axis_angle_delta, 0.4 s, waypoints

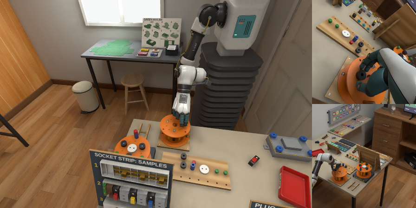R 439 -314 116, 0 -1 -100, 99 -15 0, 32, tips 15 23 124, 24 70 125, 6 70 125, -10 40 62, -22 39 55. Base. Camera 978 -398 685, -76 -6 -65, -5 100 -4

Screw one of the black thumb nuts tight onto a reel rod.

position: -0.1 -0.1 -0.1; rotation: 0.01 0.01 1.00 45.6; gripper: 3.2; thumb: 0.0 0.0 0.0; index: 0.0 0.0 0.0; middle: 0.0 -0.1 0.0; ring: 0.0 -0.1 0.4; little: 0.0 0.0 0.4
base: 0.0 0.0 0.0
